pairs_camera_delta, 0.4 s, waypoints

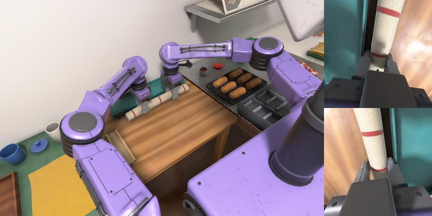R 46 -69 880, 7 71 71, -55 -56 61, 42. L -85 -1 829, 7 70 71, 55 56 -61, 33. Base. Camera 1399, -7 -70 -71

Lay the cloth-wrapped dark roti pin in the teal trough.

R: position x=-2 y=+0 z=+3 rotation rx=+0.1 ry=-0.1 rz=-0.2 grip=-18 | L: position x=+0 y=+0 z=+0 rotation rx=+0.0 ry=-0.1 rz=-0.1 grip=-10
